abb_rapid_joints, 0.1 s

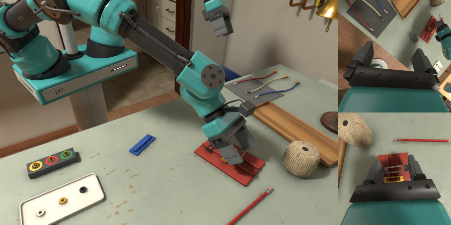R joints -13 66 60 106 -21 63, 865 -1 862, 75 4 -66, 7 -100 2, 60. L joints 6 16 131 -106 10 -64, 587 287 1020, 56 -6 -83, 33 -90 29, 94. Camera 1026 -405 1289, -57 55 -61, 70 71 0
T_ROB_R: MoveAbsJ [-12.8,66.1,60.3,106.2,-21.3,62.6], vmax, fine, tool0;
T_ROB_R: g_MoveTo 59.7;
T_ROB_L: MoveAbsJ [5.6,16.1,130.8,-105.8,10.3,-64.4], vmax, fine, tool0;
T_ROB_L: g_MoveTo 94.0;

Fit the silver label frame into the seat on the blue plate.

T_ROB_R: MoveAbsJ [-13.4,60.7,70.1,97.5,-23.3,71.8], vmax, fine, tool0;
T_ROB_R: g_MoveTo 56.7;
